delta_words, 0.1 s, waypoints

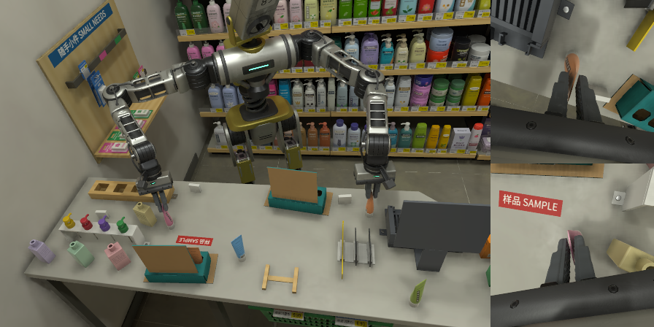R -426 920 800, 6 94 -34, -98 0 -18, 8. L 264 919 769, 0 100 0, -100 0 3, 11. Base. Camera 1027, -10 68 72, 99 15 0

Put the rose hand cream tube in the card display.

R right 0 close 3 L right 0 tipaway 0 close 3 B500500500
